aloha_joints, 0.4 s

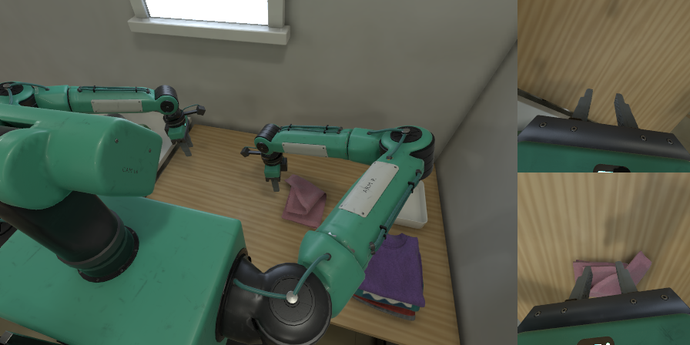R joints 92 28 -111 104 85 -77 -24, 541 -113 102, 0 -11 -99, 98 17 -2, 40. L joints 100 48 -110 106 97 -71 -15, 565 224 173, -1 -10 -99, -94 -33 5, 38. Torso joints 631. Base. Camera -28 -255 871, 60 22 -77, 28 -96 -5
[1.739, 0.837, -1.918, 1.855, 1.685, -1.248, -0.256, 0.35, 1.607, 0.493, -1.932, 1.808, 1.490, -1.337, -0.420, 0.37, 0.631, 0.000, 0.000, 0.000]

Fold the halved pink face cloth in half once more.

[1.740, 0.837, -1.918, 1.855, 1.685, -1.248, -0.255, 0.35, 1.569, 0.494, -1.914, 1.692, 1.502, -1.308, -0.486, 0.37, 0.631, 0.000, 0.000, 0.000]
